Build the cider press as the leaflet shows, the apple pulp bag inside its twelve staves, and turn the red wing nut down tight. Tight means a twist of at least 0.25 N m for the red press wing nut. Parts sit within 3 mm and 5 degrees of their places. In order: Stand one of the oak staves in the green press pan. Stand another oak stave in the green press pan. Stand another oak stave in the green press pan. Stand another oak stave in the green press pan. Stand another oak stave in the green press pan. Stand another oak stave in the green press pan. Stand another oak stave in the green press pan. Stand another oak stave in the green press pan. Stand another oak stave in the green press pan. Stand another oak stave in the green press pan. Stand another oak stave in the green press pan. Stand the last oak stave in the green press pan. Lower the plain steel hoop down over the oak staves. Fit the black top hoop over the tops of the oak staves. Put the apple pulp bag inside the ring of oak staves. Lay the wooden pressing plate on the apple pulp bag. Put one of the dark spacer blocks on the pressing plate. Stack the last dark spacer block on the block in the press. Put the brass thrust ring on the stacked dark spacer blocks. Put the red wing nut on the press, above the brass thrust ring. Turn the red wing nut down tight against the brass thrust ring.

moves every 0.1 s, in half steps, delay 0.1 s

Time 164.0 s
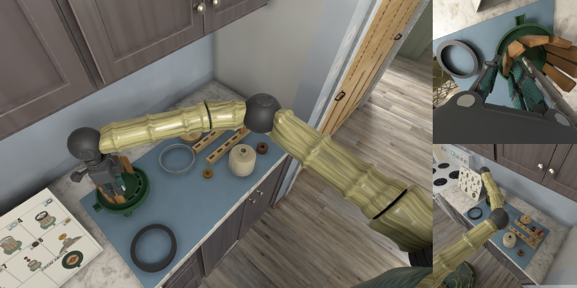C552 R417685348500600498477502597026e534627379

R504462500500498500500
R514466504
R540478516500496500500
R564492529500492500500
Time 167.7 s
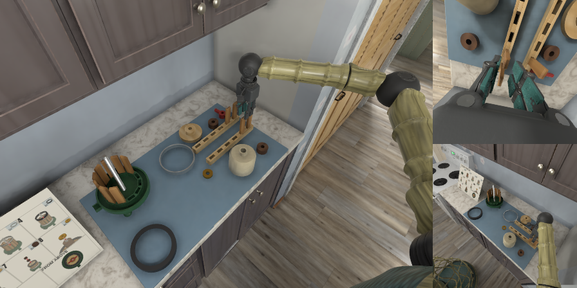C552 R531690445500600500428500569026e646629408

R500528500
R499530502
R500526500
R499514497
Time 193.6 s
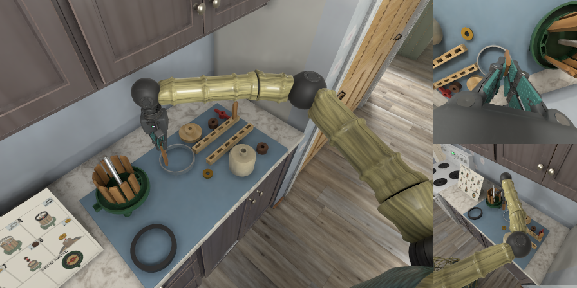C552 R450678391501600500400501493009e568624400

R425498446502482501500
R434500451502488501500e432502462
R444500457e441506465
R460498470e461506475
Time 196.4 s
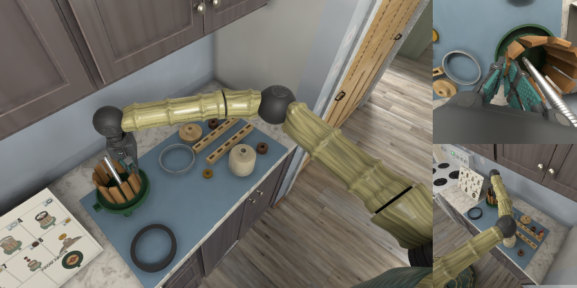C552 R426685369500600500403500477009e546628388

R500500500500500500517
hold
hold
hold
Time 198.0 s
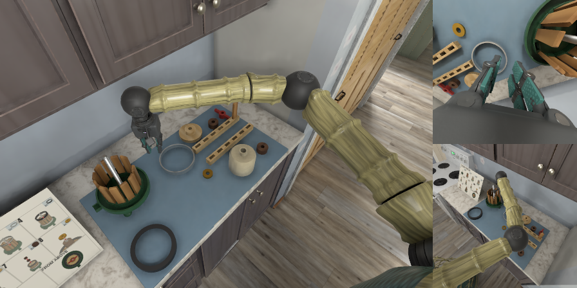C552 R444678388499600510400500496026e564623398

R575508576511522498500e568502527
R576506579511522498500
R574508578511522498500
R573508575511522498500
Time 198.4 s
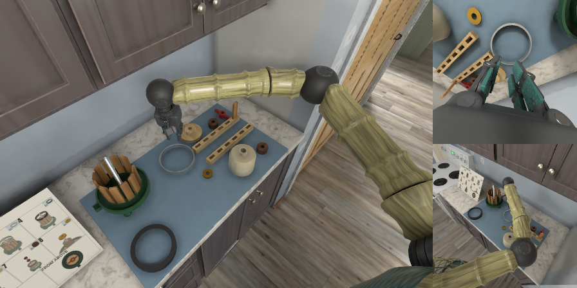C552 R460680405502598518401500512026e579622404

R574506573512522496500e557498515
R575506576512522496500e555504514
R575508576512522496500e556504512
R575508576512522496500
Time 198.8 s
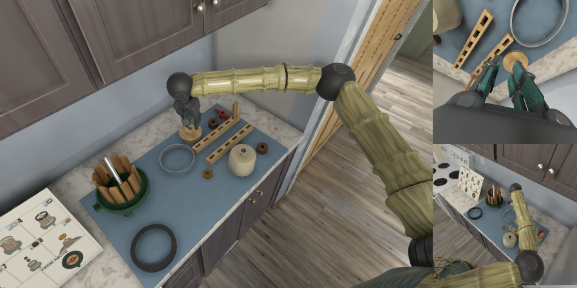C552 R478682424508596526405500531026e593622408

R573508575510522495500
R573506575510522495500
R574508573511522493500e542502505
R576506574511522493500e537506505
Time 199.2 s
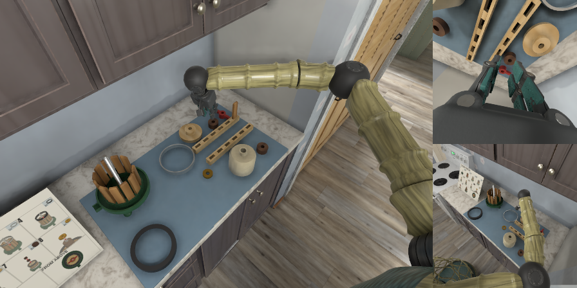C552 R492684439515594531410500544026e604621410

R573506575511522493500e536506504
R573506575511522493500
R573506572509522494500
R565506565509520494500
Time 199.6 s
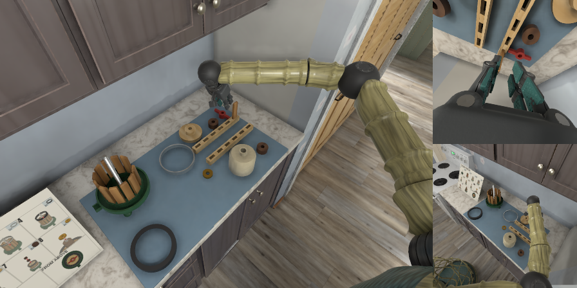C552 R511686458527590535420500560026e612622410

R555504556509516494500
R537500538506512494500
R524498522504508498500
R509498508e504506500
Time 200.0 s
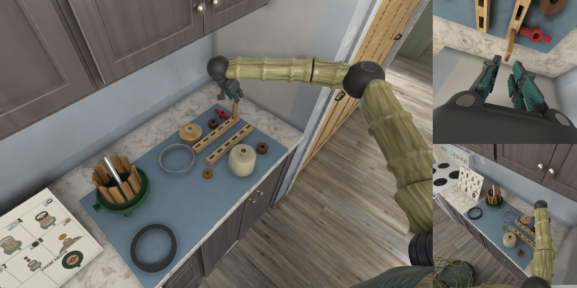C552 R522687469534587535428500569026e616622411

R502500501e499510502
hold
hold
hold
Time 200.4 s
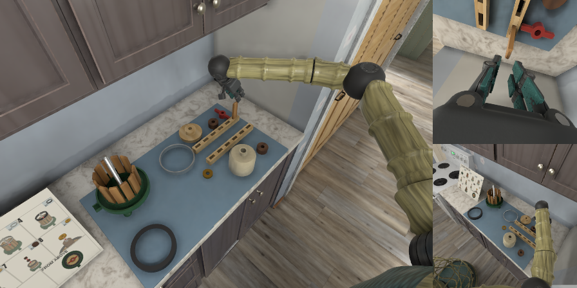C552 R523687470534587536428500569026e617623411

hold
R499506497
R499518497
R499528497
R498532499
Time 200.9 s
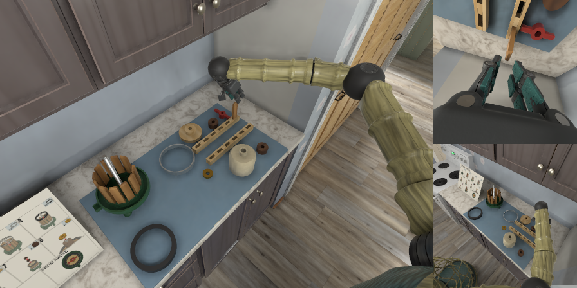C552 R523689469534587536428500569026e617624411

R498526499
R499516497
R499506497
hold
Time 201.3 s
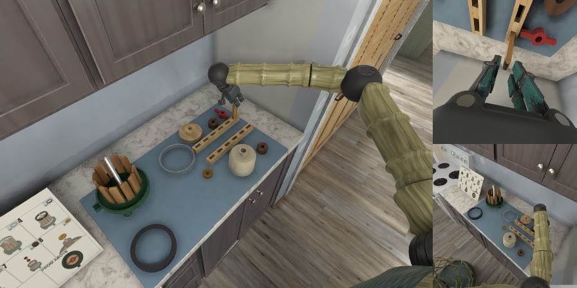C552 R522695469534587536428500569026e616626411

R499498497500500500474
hold
hold
hold
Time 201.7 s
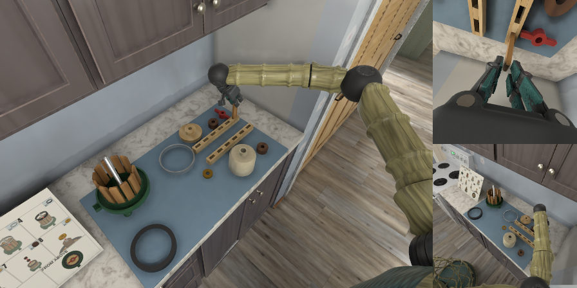C552 R522695469534587536428500569009e616626411

hold
hold
R500484500
R500466500
R498448496
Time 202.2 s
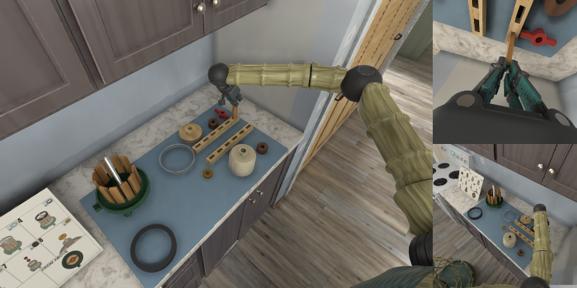C552 R522694469534587536428500569009e616625411

R495440492500498500500
R481444481501490498500
R465452469499482497500e489482498
R446458451498476499500e485488498
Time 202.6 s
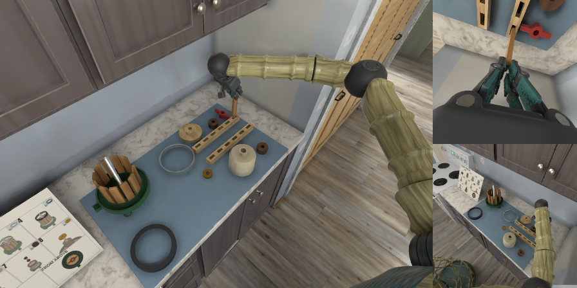C552 R521682468533587537426500567009e617620410

R434462439500470500500
R429474433500466500500
R427488432500464500500
R425496431500464500500e473496497
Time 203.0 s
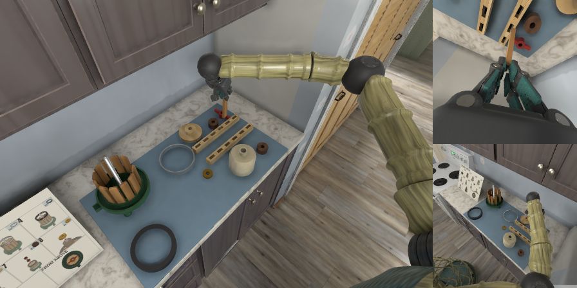C552 R508675456525587543413500549009e612617410

R425498431500464500500e466500497
R425500431499464502500e464498496
R427498432499464502500e467496496
R428498431500464500500e463500495
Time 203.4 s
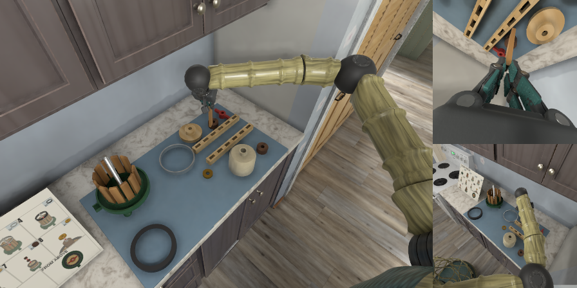C552 R493675443514587548404500527009e605616409

R427498432500464500500
R425502431498464499500
R427500432498464499500
R425500431499464502500e456502491
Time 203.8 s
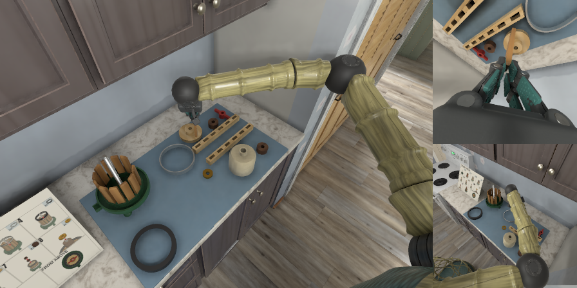C552 R475674426499587550400501497009e596615408

R426498430499464502500e460506491
R428500431499464502500e457500489
R425500431500464500500e454498487
R425500431500464500500e452502486
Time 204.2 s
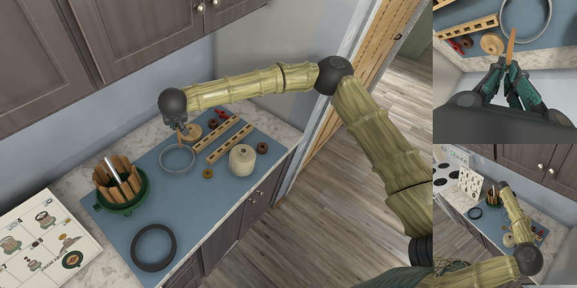C552 R459674411485587547405500470009e586615405

R426500430499464502500e456504487
R430500432499464502500e453502484
R432498436500466500500e456502484
R438498444500470500500e456506484
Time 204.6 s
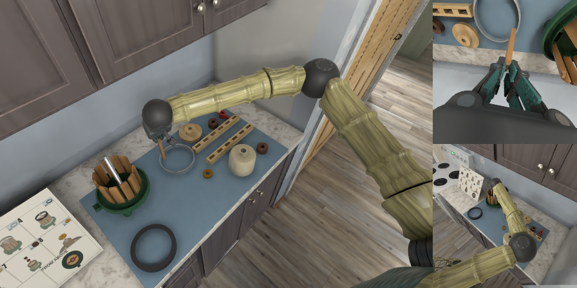C552 R443675396473587542416500446009e576615402

R446500451499478502500
R452498456499488502500
R457498456
R465498466
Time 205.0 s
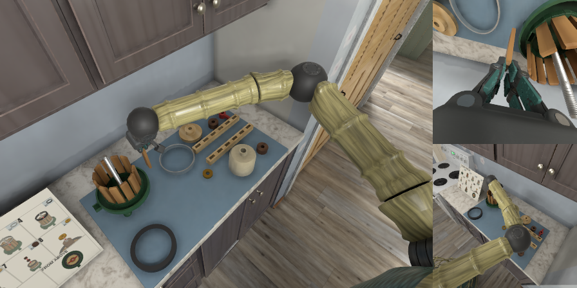C552 R431675385467587536426500432009e566615398

R476498478
R490498489
hold
R502500501500498500500
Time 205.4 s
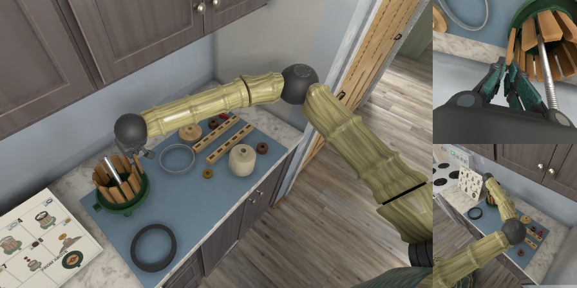C552 R426674379467587536426500432009e560615395

hold
hold
hold
hold
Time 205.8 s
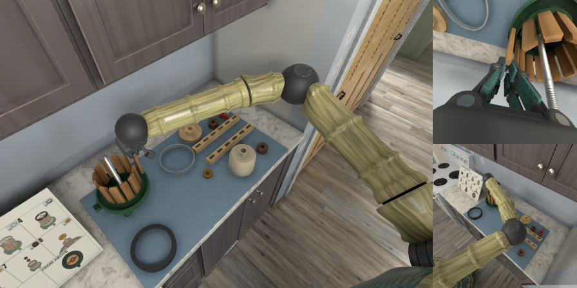C552 R426674379466587536427500432009e560615395

R490500489
R480502480e480508490
R478502479
R485502486
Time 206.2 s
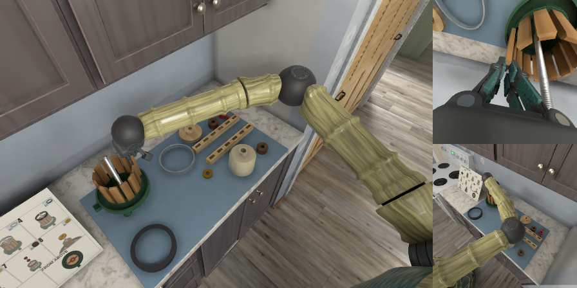C552 R423675377466587536427500432009e558615394

R494502494
R501506498
R500510500
R498512499
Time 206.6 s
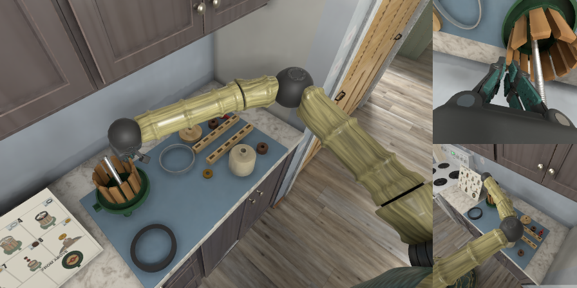C552 R422676376466587536427500432009e556616393

R499518497
R501522498
R501522498
R500516500
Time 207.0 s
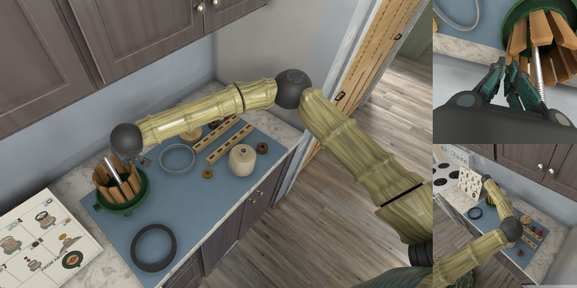C552 R422680376466587536427500432009e556617393

R498510499
R499504497
R501502498
hold
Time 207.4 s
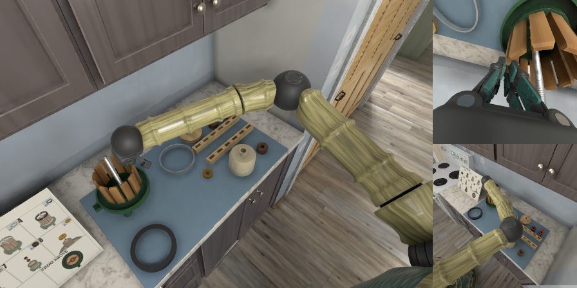C552 R422682375466587537427500432009e555618393

hold
hold
R498498499500500500517
hold
hold
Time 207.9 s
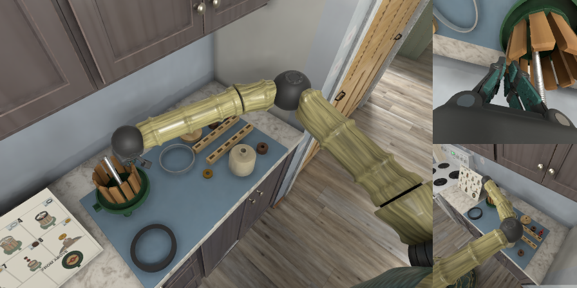C552 R422682376466587536427500432011e555619393

R501500498
R501492498
R500476500
R502462497e506486502
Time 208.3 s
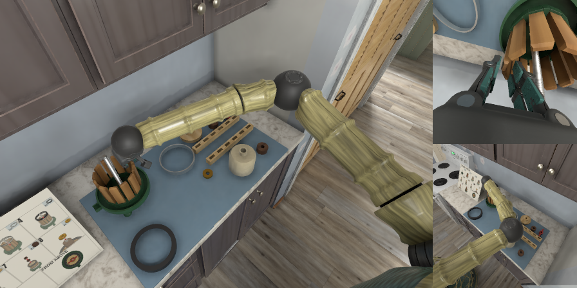C552 R422682375466587536427500432026e555618393

R507460493e508488503
R515472488500502500500
R521486485498504499500
R527494491497510498500
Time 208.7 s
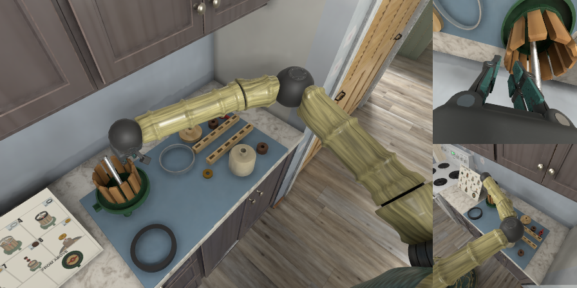C552 R423675375466587536427500432026e557615393

R529494502495520497500
R530492512492528495500
R531492518490534494500
R536494518490536494500
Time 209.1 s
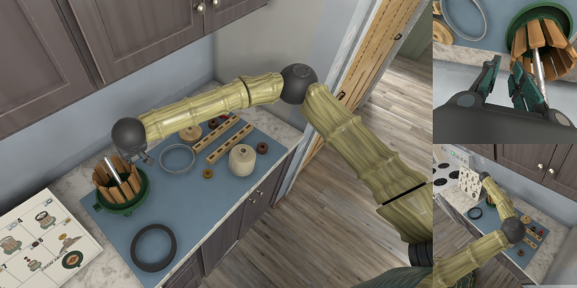C552 R430673374473589537418499443026e559614394

R536498518490536494500
R536502518490534494500e510510506
R536508518489534495500
R536514518489536495500
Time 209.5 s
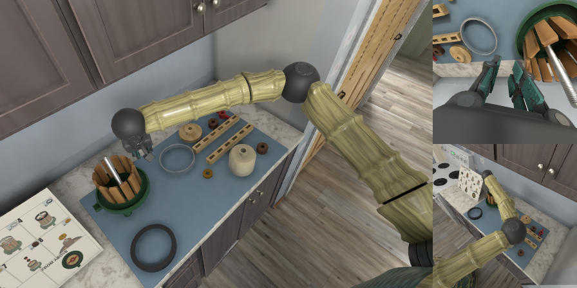C552 R436672378485592535407499463026e560614395

R535516520488536497500
R534520517488534500500
R536524518488534500500
R538530519488536500500
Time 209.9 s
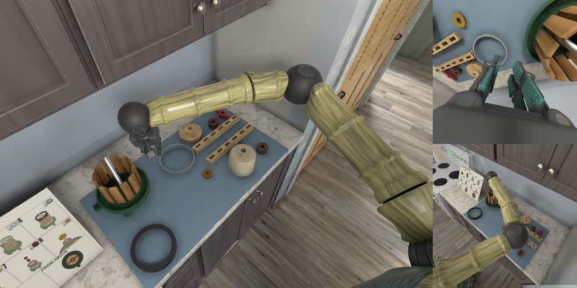C552 R445676383497596528400499492026e564616397

R536534518488536500500
R534536517488536500500e525530513
R534540517487534501500e533538516
R534546517488534504500
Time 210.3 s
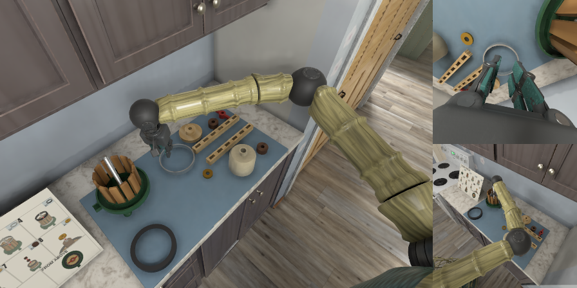C552 R453683387503598519402500520026e569622400

R536550518490536505500
R536554518490536505500
R534558517490534505500
R533560516490534505500
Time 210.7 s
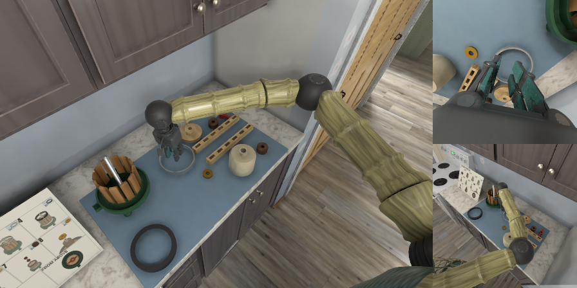C552 R460692390504599511409499542026e578629404

R533562516490532505500
R528560515491528506500e537542509
R521560511494520506500
R513552506498512503500
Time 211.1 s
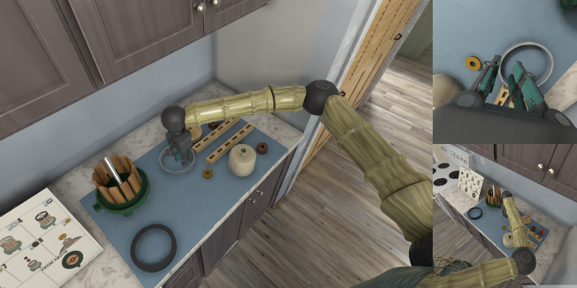C552 R467707395501600501424500565026e586638406

R504536500499506502500
R499520497
R498508499
R500502500
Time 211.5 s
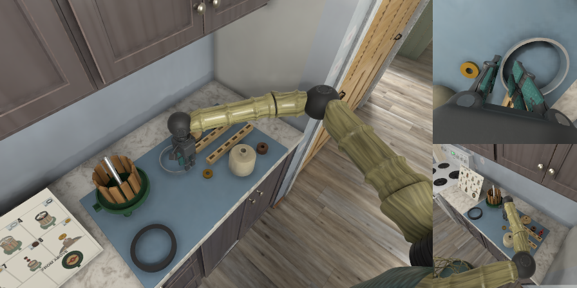C552 R469716395500600500428500570026e589642407

hold
hold
hold
R502512497
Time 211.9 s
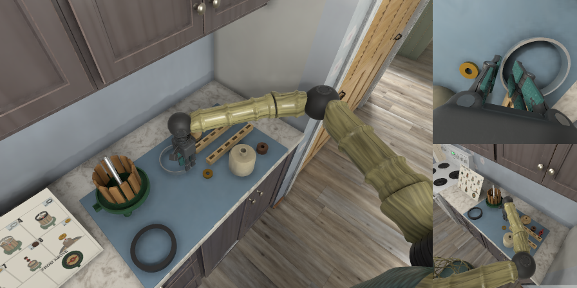C552 R469716396500600500428500569026e589642407

R506526494
R505530496
R501524498
R498514499
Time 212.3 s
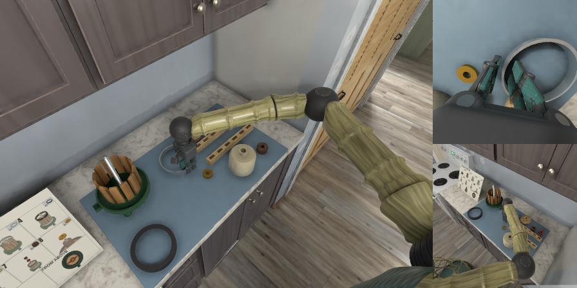C552 R470721395500600500428500569026e589644407

hold
hold
R501498498500500500474
hold
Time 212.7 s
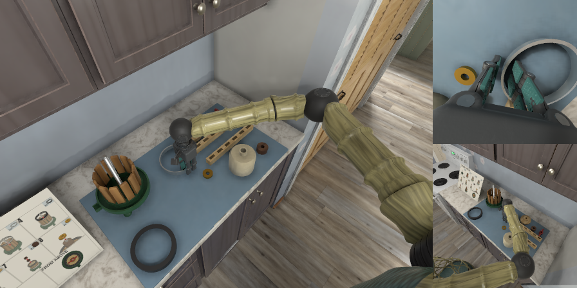C552 R470723395500600500428500569026e589644406

hold
hold
hold
hold
R498482499
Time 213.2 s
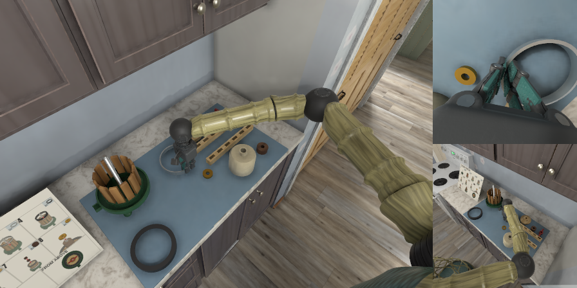C552 R470723395500600500428500569008e589644406

R498462499e503488502
R498440496502500501500e505480503
R497426493503500502500e505472503
R487422480509500508500
